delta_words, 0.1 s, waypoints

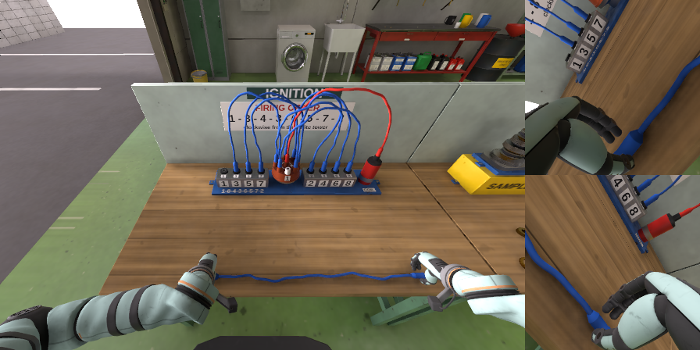R 446 587 195, 19 98 0, 0 0 100, 22, tips 12 22 105, 18 55 106, 4 57 105. L -151 584 192, -20 98 0, 1 0 -100, 25, tips 13 -20 105, 18 -58 106, 4 -59 105. Base. Head 0 38. Camera 611, 0 70 71, 100 0 0

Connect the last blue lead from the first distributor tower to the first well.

R down 10 tipaway 1 close 9t500505500i500494500m500495500 L down 10 tipright 1 close 10t500494500i500506500m500505500 B500500500 E499499
